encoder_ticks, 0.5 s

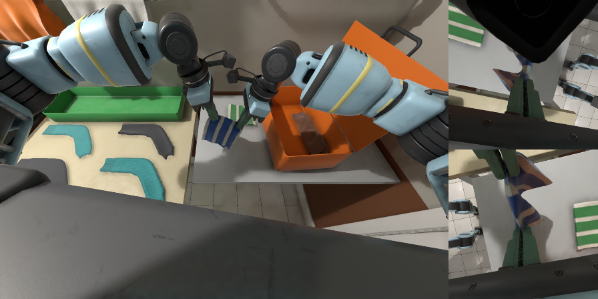R joints 110 18 -84 86 95 -77 -34, 517 13 941, -6 34 -94, 98 19 0, 3. L joints 117 36 -86 103 95 -79 -13, 504 95 980, 5 -27 -96, -98 -18 0, 3. Torso joints 414. Base. Head 9 57. Camera 179 11 1307, 53 9 -84, 16 -99 0
3304,2258,1092,3032,3134,1170,1659,3,3377,2458,1075,3225,3130,1151,1905,3,414,0,0,2048,2153,2701

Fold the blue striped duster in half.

3347,2221,1069,3014,3122,1108,1694,1,3375,2461,1077,3227,3130,1155,1904,0,414,0,0,2048,2153,2700
